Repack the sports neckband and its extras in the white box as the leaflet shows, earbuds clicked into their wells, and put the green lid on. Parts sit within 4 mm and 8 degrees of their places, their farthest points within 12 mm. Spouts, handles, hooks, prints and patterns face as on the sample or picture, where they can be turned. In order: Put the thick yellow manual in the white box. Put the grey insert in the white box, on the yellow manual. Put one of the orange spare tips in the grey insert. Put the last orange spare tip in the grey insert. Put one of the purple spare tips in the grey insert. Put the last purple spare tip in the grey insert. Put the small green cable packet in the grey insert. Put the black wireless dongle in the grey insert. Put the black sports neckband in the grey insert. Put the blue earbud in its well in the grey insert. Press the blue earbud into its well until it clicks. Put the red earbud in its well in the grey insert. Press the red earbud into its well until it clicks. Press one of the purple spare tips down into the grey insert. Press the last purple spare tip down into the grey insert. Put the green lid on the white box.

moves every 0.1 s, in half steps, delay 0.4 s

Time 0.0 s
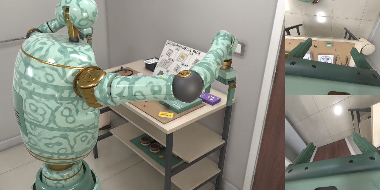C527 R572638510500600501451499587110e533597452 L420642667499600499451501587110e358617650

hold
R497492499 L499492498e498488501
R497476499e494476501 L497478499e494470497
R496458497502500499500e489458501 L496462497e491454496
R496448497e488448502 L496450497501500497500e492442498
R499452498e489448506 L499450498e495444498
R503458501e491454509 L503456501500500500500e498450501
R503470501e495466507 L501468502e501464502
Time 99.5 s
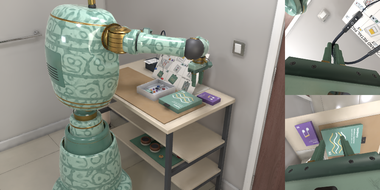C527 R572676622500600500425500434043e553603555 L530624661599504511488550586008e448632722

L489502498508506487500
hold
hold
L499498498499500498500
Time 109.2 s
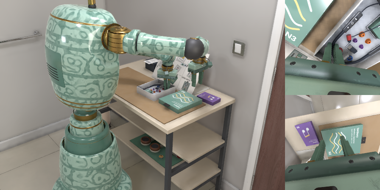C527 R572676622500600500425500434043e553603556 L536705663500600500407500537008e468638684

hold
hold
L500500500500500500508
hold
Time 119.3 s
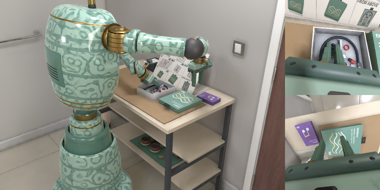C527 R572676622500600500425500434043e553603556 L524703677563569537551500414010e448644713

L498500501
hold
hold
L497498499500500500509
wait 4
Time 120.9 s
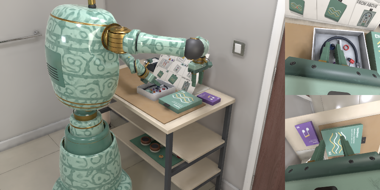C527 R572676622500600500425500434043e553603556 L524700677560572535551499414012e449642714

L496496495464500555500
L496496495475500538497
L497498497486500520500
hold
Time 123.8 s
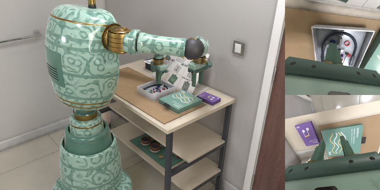C527 R572676622500600500425500434043e553603556 L524699676500600500553500415000e460632709

L501500455500424500522
L499500456499422498500
L499500456499422498500
L500500458498428501500
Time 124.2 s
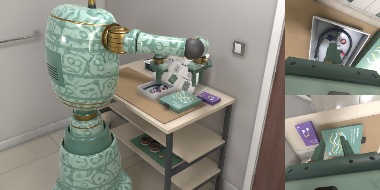C527 R572676622500600500425500434043e553603556 L524698671500600500578500438000e462631707

L501500461498436501500
L500500475500454500500
L499500485500474500500
L500498494500488500500
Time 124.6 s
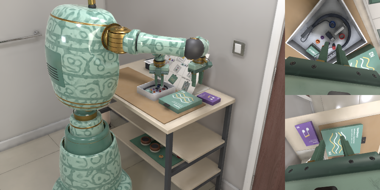C527 R572676622500600500425500434043e553603556 L524698662500600500599500484022e464630703

hold
hold
hold
L498500501491498499500
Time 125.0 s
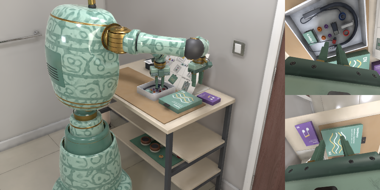C527 R572676622500600500425500434043e553603556 L525698658500600500599500514022e466630700

L501500502482494496500
L501500504466490493500
L501500504452486489500
L501504504442484486500
L501508504442482484500
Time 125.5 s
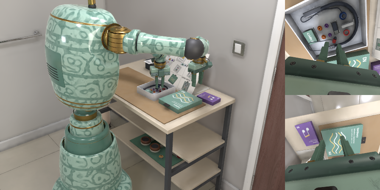C527 R572676622500600500425500434043e553603556 L525698657500600496599500515022e465631702

L501516504450484486500
L501520504464488487500
L501520504480492490500
L501516502490496495500
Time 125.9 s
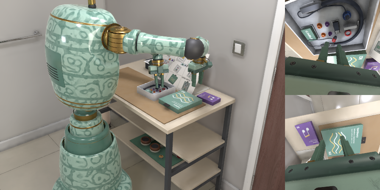C527 R572676622500600500425500434043e553603556 L525698658508594466597500524022e456638709

L500512500
L499508498500500500497
hold
L498500501500500500497
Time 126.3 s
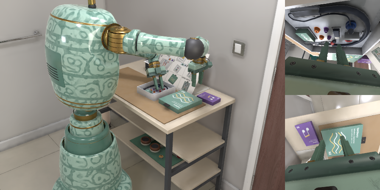C527 R572676622500600500425500434043e553603555 L526702659521579442594500534022e445648711

L498500501
L500500500500500500497
hold
L497498499502500499497
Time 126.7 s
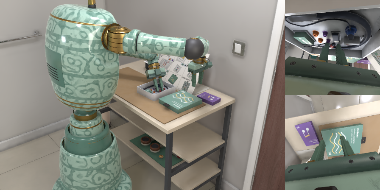C527 R572676622500600500425500434043e553603556 L526704659521578442594500534019e445648711

hold
L500498500500500500497
hold
hold
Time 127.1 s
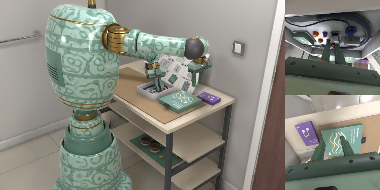C527 R572676622500600500425500434043e553603556 L526704659521578441594500534013e445649710

L499494498
L497488499
L498480501503502501500
L501476502510506503500
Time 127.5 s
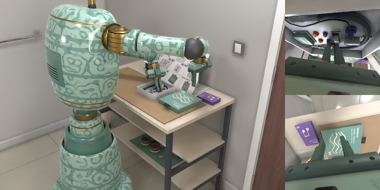C527 R572676622500600500425500434043e553603556 L526704659521579442594500534010e445648711

L503480501522516507500
L503486503533526510500
L504494505544532510500
L503498508554536509500
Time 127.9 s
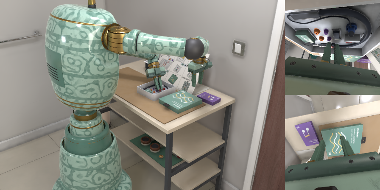C527 R572676622500600500425500434043e553603556 L526701659520580443594500533010e446646712

L503498508557540505500
L505498507558540501500
L505498507556540497500e542464458
L505498509557540493500
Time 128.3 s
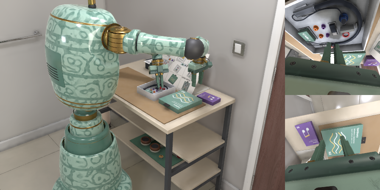C527 R572676622500600500425500434043e553603556 L526699660507591460599500516010e455639709

L503498509555540487500
L503498508554538483500
L503502508552538480500
L504504505550538478500
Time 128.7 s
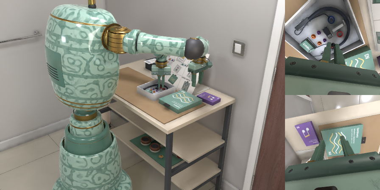C527 R572676622500600500425500434043e553603556 L527699662501600506598500482010e468629698

L502504506545536476500
L502506506536532477500
L501506504526522483500
L500502500514512491500
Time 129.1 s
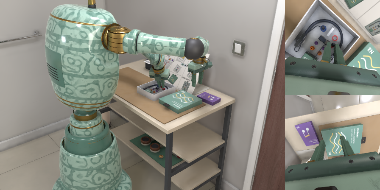C527 R572676622500600500425500434043e553603556 L528699664521589541589500454010e470628693

L499500498505504496500
hold
L498500501500500500500
hold
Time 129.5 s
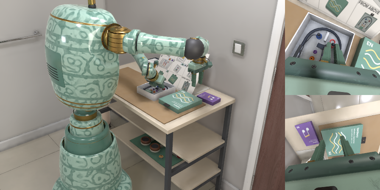C527 R572676622500600500425500434043e553603556 L529700665542573553578500438010e470630692

hold
L501500504
L503502508
L505504509502500499500
L505504509
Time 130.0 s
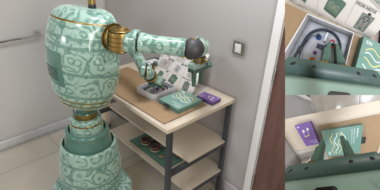C527 R572676622500600500425500434043e553603556 L529700665545571554577500436010e470630692

L505504507
L505504509501500497500
L505504509
L503504508
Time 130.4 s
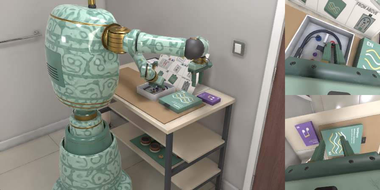C527 R572676622500600500425500434043e553603556 L530701666545571555577501436010e470630692

L501504504
L501506502
L500508500
L500498500
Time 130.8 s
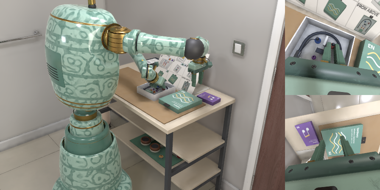C527 R572676622500600500425500434043e553603556 L531702668546570555577500436010e469631692

hold
hold
hold
hold
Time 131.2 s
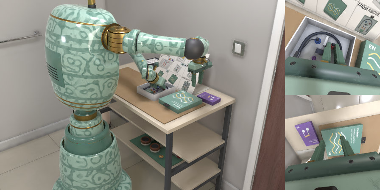C527 R572676622500600500425500434043e553603556 L531703668546569555577500436010e469631691

hold
hold
L500498500500500500509
hold
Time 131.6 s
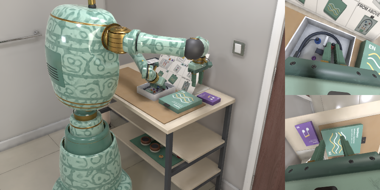C527 R572676622500600500425500434043e553603556 L531703668546570555577500436010e469631692

L498500501
L498500501
hold
L498496501
L498490501498500501497
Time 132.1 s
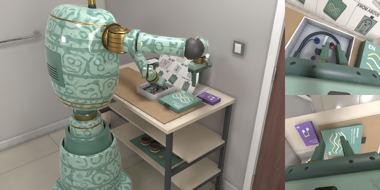C527 R572676622500600500425500434043e553603556 L532703668546570555577500436019e469631692

L500482500492500507500
L499478498482500515497
L499480498464500530500
L499486496448500544497
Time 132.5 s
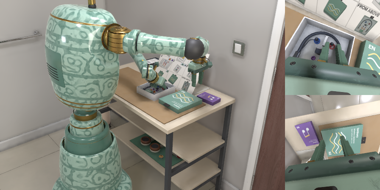C527 R572676622500600500425500434043e553603556 L531702668545570555577500436016e469630693

L499492496439500549500
L499496496440500546497
L499498498455500535500
L499498498472500523497
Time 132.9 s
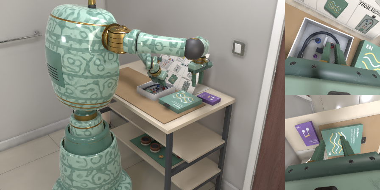C527 R572676622500600500425500434043e553603556 L531698668528589535577501436010e469625700

L499498498485500512500
hold
hold
hold
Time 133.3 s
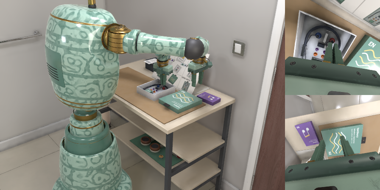C527 R572676622500600500425500434043e553603555 L531698668501600502577500436000e468626701

L499500503
L500502506
L501506508
L503508508
L501510504
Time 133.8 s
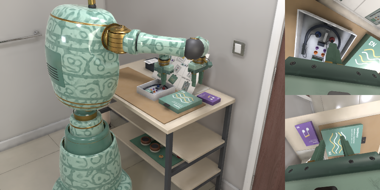C527 R572676622500600500425500434043e553603556 L531698667500600499577500436000e468626700

L500510500
L498508501
L498508501
L497510499
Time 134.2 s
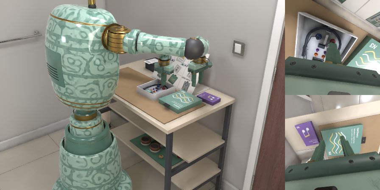C527 R572676622500600500425500434043e553603556 L532699669500600500577500436000e468627700

L497512499
L498512501
L498514501
hold
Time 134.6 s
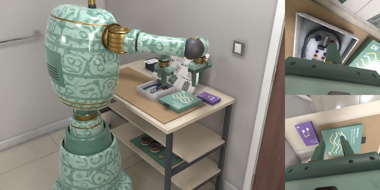C527 R572676622500600500425500434043e553603556 L532701669500600500577500436000e468628700

hold
L498510501
L498504501
L496496499
L491488499
L478486497
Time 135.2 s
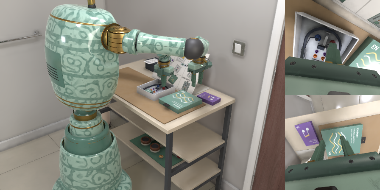C527 R572676622500600500425500434043e553603556 L531701669500600500577500436000e468628699

L462492494
L447498493
L442500493
L454508495
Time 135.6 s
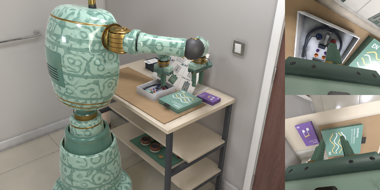C527 R572676622500600500425500434043e553603556 L530700669500600500577500436000e467628701

L471516497
L487516498
L495514498
L497512499
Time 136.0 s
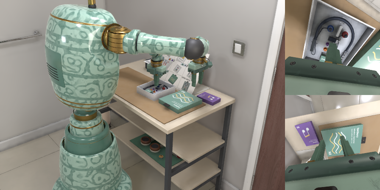C527 R572676622500600500425500434043e553603555 L518700667500600500577500436000e461628710

L500508500
L500506500
L497506499
L497508499
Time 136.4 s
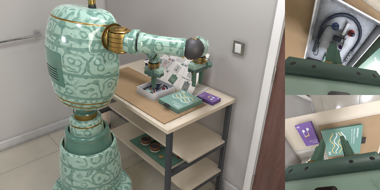C527 R572676622500600500425500434043e553603555 L517703667500600500577500436000e460630710

L498508501
hold
hold
L500502500
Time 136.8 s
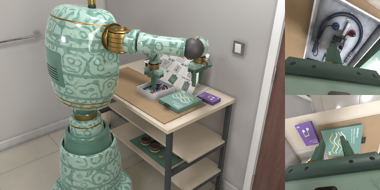C527 R572676622500600500425500434043e553603556 L517704667500600500577500436000e460631710

L500498500
L500494500
L501492497
L507492491
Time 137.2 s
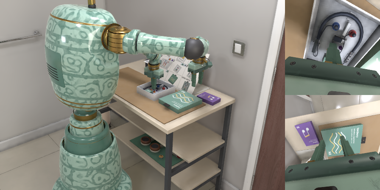C527 R572676622500600500425500434043e553603556 L517704667500600500577500436000e460631710

L516496484
L517498483
L514500485
L507502491
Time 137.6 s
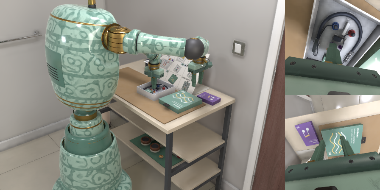C527 R572676622500600500425500434043e553603555 L517703666500600500577500436000e461630709

hold
L500506500
L500508500
L498506501
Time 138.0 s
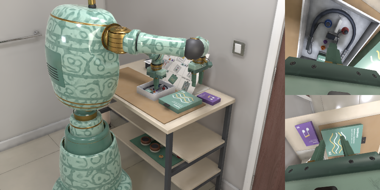C527 R572676622500600500425500434043e553603555 L520703663500600500577500436000e463630706

L498508501
hold
hold
hold
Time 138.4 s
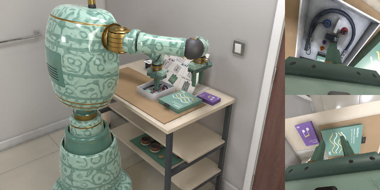C527 R572676622500600500425500434043e553603556 L521704663500600500577500436000e463631705

hold
L498500501
L498494501
L497482499
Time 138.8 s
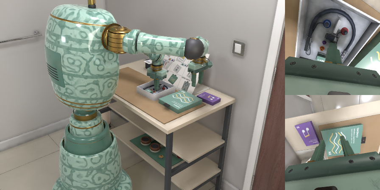C527 R572676622500600500425500434043e553603556 L521704663500600500577500436000e463631705

L497470497
L490466489
L478468480
L469476471
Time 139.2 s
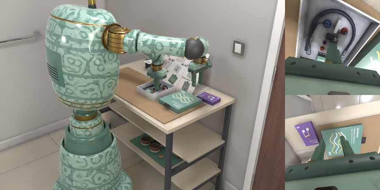C527 R572676622500600500425500434043e553603556 L520703663500600500577500436000e463630706

L462484465e502484506
L466492470
L478496480
L488500491
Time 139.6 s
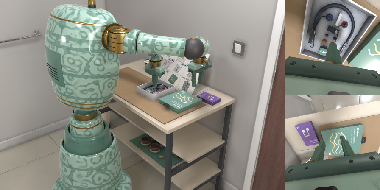C527 R572676622500600500425500434043e553603556 L516696659500600500577500436000e463627708

hold
hold
R491498499500510500504 L500486500
R480500497500522500500 L498468505
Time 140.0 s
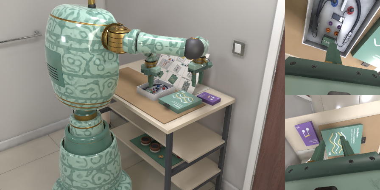C527 R572676622500600500425500434043e553603556 L511695655500600500577500436000e463625708

R464504494500540500500 L494442525
R451510492502558499500 L488424551
R440520491502572499500 L480430583
R435530489500576500500 L475450610500500500522
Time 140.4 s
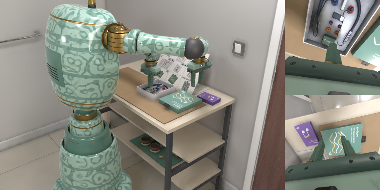C527 R571676622500600500422500438047e553603555 L511693655500600500577500436000e464625709

R433538490500580500500 L474472630
R433542490500580500500 L471490635501500502521
R432542488500580500500 L471498635
R433540490500580500500 L472498631
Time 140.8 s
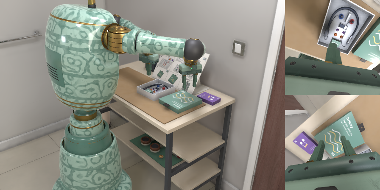C527 R558680619500600500401500485047e552604552 L508678672501600500577499436019e455614723

R435542491500576500500 L473498617
R440542491502572499500e501518510 L479500596
R452536491503558501500 L486500562
R468528492501540502500 L492498530
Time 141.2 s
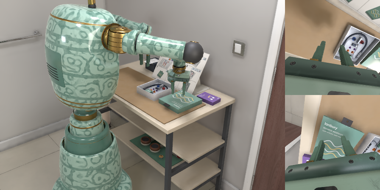C527 R544689617500600500410501544047e552607552 L502677701500600500577500436040e438613736

R482520496500520500500 L498498511
R493510498500506500500
hold
R500500500500500500500
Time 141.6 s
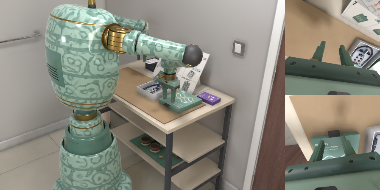C527 R534697616500600500435500576047e552610554 L499677716500600499577500436040e431613739

hold
hold
R500504500
R498512501
R496522501
